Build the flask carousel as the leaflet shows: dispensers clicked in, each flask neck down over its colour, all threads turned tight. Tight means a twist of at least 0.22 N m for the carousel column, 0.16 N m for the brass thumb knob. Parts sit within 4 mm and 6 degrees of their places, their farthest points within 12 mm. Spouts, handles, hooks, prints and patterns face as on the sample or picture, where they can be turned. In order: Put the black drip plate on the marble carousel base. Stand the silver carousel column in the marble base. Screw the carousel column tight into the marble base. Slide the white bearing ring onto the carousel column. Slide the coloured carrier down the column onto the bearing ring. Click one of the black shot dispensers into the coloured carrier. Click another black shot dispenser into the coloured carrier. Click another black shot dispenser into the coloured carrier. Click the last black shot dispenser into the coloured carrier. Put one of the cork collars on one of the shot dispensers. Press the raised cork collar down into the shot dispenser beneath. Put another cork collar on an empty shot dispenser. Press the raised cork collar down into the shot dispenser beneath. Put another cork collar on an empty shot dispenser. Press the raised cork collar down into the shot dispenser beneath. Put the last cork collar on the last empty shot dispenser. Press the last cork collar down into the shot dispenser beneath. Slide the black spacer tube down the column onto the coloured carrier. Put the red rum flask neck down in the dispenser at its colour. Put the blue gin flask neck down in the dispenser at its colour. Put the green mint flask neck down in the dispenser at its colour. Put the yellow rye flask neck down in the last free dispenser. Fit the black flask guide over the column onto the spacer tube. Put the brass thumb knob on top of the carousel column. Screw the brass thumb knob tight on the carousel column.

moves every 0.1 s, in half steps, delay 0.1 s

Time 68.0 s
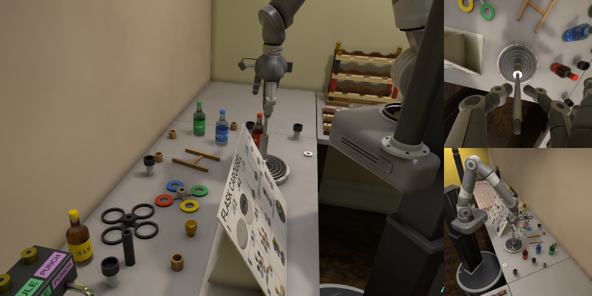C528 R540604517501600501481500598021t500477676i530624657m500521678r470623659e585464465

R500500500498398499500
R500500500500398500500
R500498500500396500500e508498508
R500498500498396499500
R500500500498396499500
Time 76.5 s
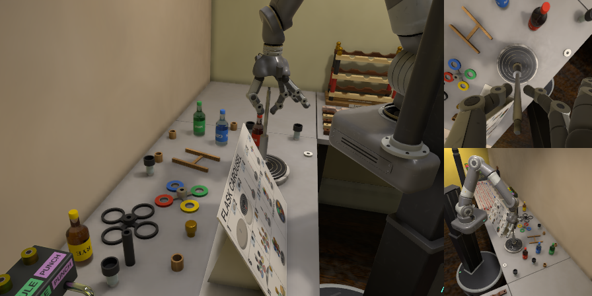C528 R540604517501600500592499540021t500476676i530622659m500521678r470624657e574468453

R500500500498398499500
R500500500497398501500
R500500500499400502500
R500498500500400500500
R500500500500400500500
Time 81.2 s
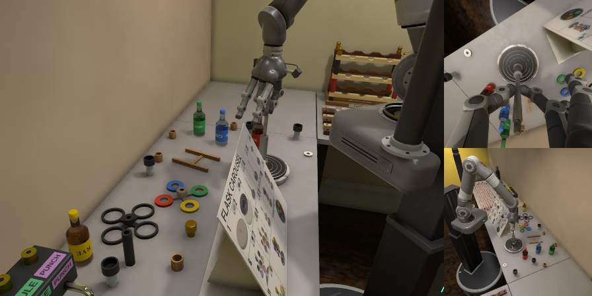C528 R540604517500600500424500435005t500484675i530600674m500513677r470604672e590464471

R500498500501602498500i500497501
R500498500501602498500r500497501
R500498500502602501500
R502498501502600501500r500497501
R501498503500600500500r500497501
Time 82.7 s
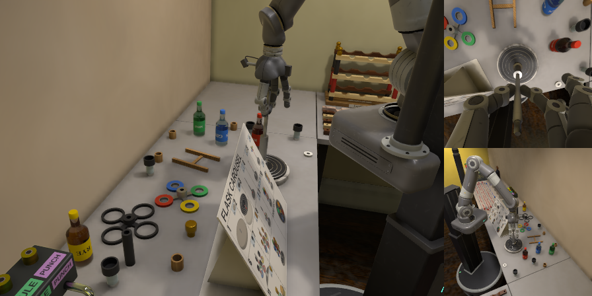C528 R540604517500600500569500572005t500484675i530595676m500513677r470595676e577467457

R502498501500602500500
R503498499500600500500
R503498499500600500500
R503498499500600500500
R501498498501602498500e458526454
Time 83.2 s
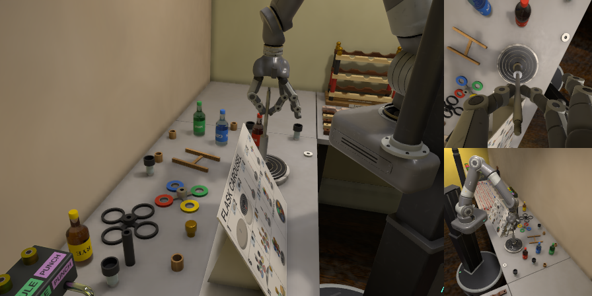C528 R540604517500600500598500483005t500484675i530595676m500512677r470595676e570470449

R501498498501602498500
R501498498502600501500
R501498498502600501500
R500498500500596500500
R500498500500572500500
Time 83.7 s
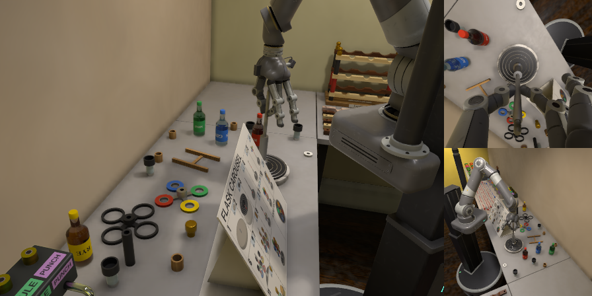C528 R540605517500600500540500408005t500484675i530595676m500513677r470595676e557481436

R500498500500546500500e470534472
R500498500500522500500
hold
hold
Rt500519491m500471485
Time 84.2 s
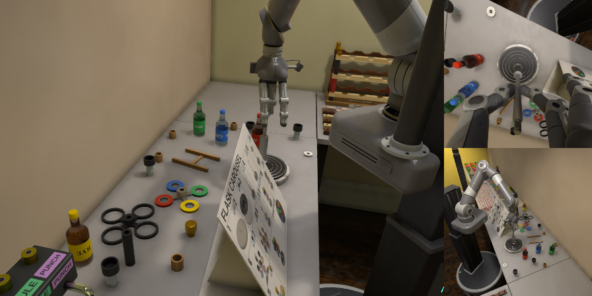C528 R540605517501600500511500401005t500484675i530595676m500513677r470595676e553486433

R502498501500498500500t500507498m500489496
R502498501500494504500t500499500m500501500
R503498499499490508500t500498500m500502500
R504498500499484513500t500497499m500502499
R504500502497476518500t500496499m500503499
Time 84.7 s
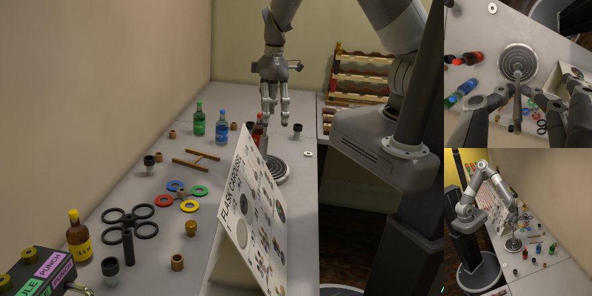C528 R540604517496600499517500401010t500482675i530595676m500515677r470595676e556482436

R506504502492466525500t500486500i500514492m500513500r500514493
R507508505488460528500t500484501i500517491m500515501r500520489
R507512505488460530500t500489501i500517490r500522486e519482584
R505512504486460529500i500514490m500506501r500515489e489508578
R501516503482458527500i500513490r500510492e471528581
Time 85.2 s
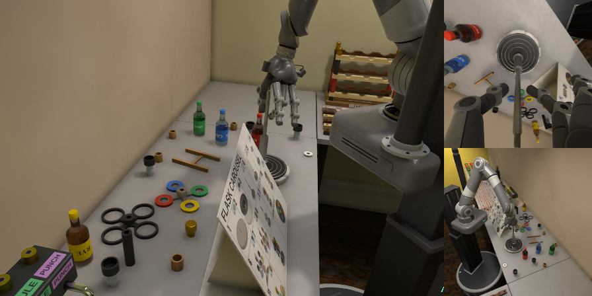C528 R541606518476596487546500411037t500468675i530611668m500529678r470613666e564474452

R501518507480458528500r500506495e463542589
R503522508478458526500i500506495r500504497e466550596
R501524507478458521500e480548600
R500528506480456516500r500501499e488546592
R498530504485452511500
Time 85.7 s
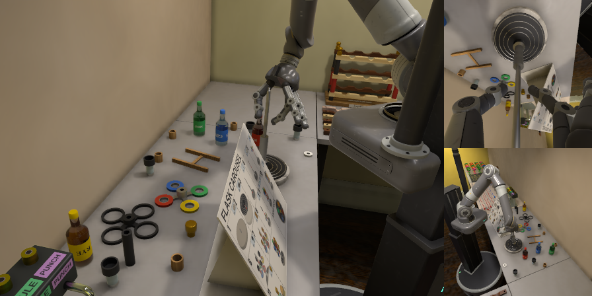C528 R541611518466584458578500437041t500467676i530624657m500531678r470625657e556485477

R497534503491450505500
R497538503497448501500r500503497
R495542502500448500500
R496542500500450500500
R496538500501456498500
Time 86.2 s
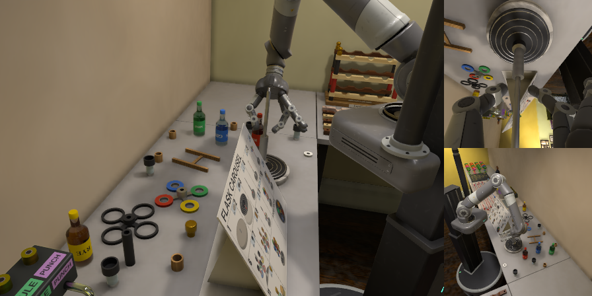C528 R541622519491579439599500486041t500467676i530624657m500531678r470622659e550499492

R496532500503464499500
R498522499502476501500
R500514500500486500500
R500506500500494500500
hold
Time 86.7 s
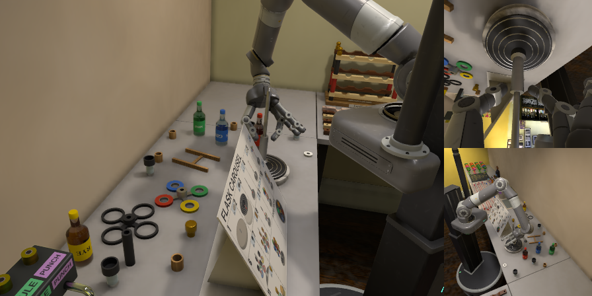C528 R540629519508579439599500512041t500467676i530624657m500531678r470622659e547505493

hold
hold
Rt500503500m500497500r500502498
Rt500511500m500488500
Rt500511500m500488500
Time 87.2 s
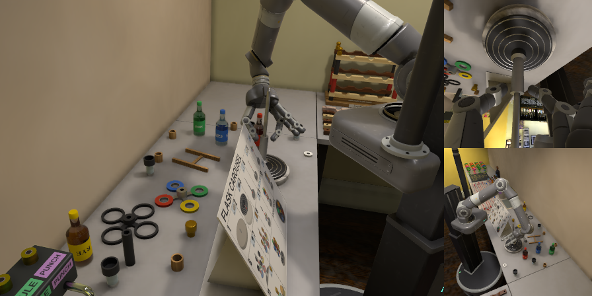C528 R540629519507579439599500512038t500468676i530624657m500529678r470622660e547504493

Rt500511500m500488500r500503497
Rt500499500m500498500
Rt500508497i500498502m500485494r500502498
Rt500519492i500495505m500470485r500499501
Rt500529487i500493506m500459477r500495504
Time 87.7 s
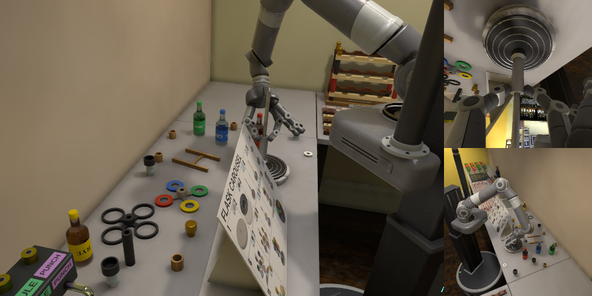C528 R540629519507579439599500512022t500475676i530623658m500520678r470620661e547504492

Ri500492506r500493505
R502498501500512500500i500492506r500492506
R504498502500526500500i500492506r500492505
R504498502500532500500i500492505r500492505
R504498502500532500500i500492505r500493504
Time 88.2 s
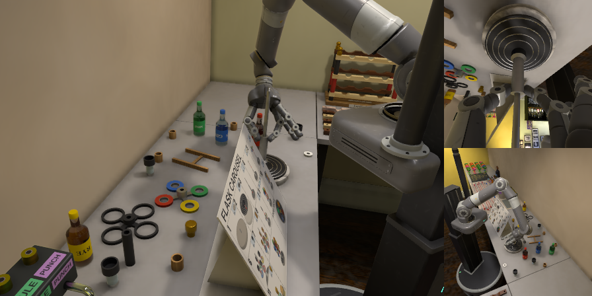C528 R540629519500579438600500499020t500476675i530612667m500520678r470609669e547504493

R504498502500532500500i500492505r500492504
R504498500502532501500i500492505r500493504e503492497
R504498500502532501500i500492504r500493503
R504498500500530500500i500495502r500494503
R504498500500530500500i500496501
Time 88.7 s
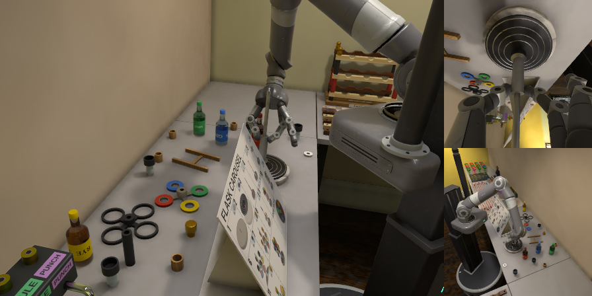C528 R541629518481579442595500469020t500476675i530599675m500520678r470598675e549501493

R504498500500530500500i500496501r500497501
R504498502500520500500
hold
hold
R502498501500512500500
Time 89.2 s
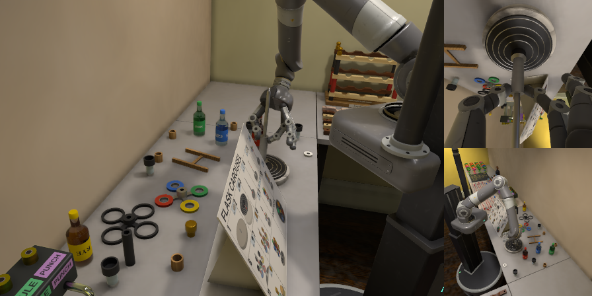C528 R541629518471579446588500453020t500476675i530594676m500520678r470594676e550500492

R504498500500524500500
R504498500502530501500
R504498500502528501500
R504498502500516500500
hold
